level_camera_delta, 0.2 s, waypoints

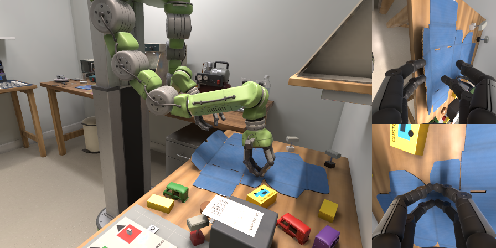R 261 389 630, 20 97 -13, -82 24 51, 0, tips 19 -8 145, 18 6 146, -18 7 147, -18 -5 145. L 128 330 907, 56 77 -32, 67 -64 -38, 57, tips 18 50 147, 18 -23 147, -18 -24 147, -18 23 147. Base. Camera 1199, 1 34 94, 100 -3 0

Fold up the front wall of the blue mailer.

R502501499t500501499i500497499m500495498r500503499 L492516497498500497487t500486500i500500500m500500500r500500500 B500500500
